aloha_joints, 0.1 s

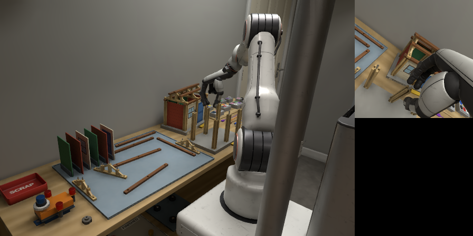R joints 54 29 84 24 60 -93, 546 -460 197, 0 1 -100, 100 2 0, 32, tips 21 42 176, 34 96 179, 9 94 178, -14 57 94, -30 55 85. Torso joints 579. Base. Camera -208 623 616, 63 -69 -36, -73 -68 4
[0.944, 0.503, 1.465, 0.412, 1.053, -1.616, 0.23, 0.021, 0.042, 0.176, 0.034, 0.096, 0.179, 0.009, 0.094, 0.178, -0.014, 0.057, 0.094, -0.030, 0.055, 0.085, 0.579, 0.000, 0.000, 0.000]

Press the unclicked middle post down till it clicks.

[0.920, 0.432, 1.500, 0.376, 1.068, -1.567, 0.22, 0.021, 0.041, 0.176, 0.034, 0.093, 0.179, 0.008, 0.091, 0.178, -0.014, 0.057, 0.094, -0.031, 0.056, 0.084, 0.580, 0.000, 0.000, 0.000]
